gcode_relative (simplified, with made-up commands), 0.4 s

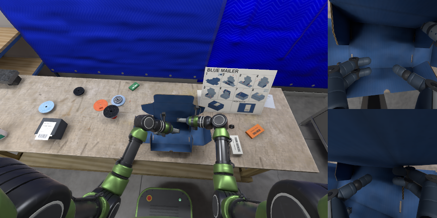R 546 -99 990, 50 38 -78, 20 -93 -32, 40, tips 0 -29 129, 12 28 131, -12 28 131. L 457 0 985, 23 -16 -96, -5 -99 15, 42, tips 0 29 131, 12 -31 134, -12 -29 132. Base. Head 3 57. Camera 100 4 1792, 54 3 -84, 5 -100 0

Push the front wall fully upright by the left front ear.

T1 G91 G1 X0.0 Y0.0 Z0.0 A0.0 B0.0 C0.0 S44.7
T1 M100 (middle) 0.0 1.0 0.0
T2 G91 G1 X-3.8 Y3.1 Z9.7 A-4.0 B-4.5 C-0.9 S40.6
T2 M100 (thumb) 0.0 1.9 0.6
T2 M100 (index) 0.0 -1.5 -0.7
T2 M100 (middle) 0.0 -2.0 0.6
